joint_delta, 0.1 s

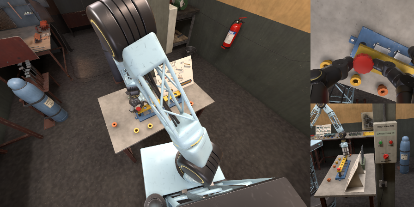R joints -41 35 -19 124 27 25 52, 538 220 133, 0 0 -100, 62 -78 0, 30, tips 0 -26 175, 30 94 176, 0 27 177, -30 97 176. Torso joints 608. Camera 11 188 929, 57 -12 -82, -20 -98 0

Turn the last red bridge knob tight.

R443515434498583524702485t500525490i500500500m500460482r500499500
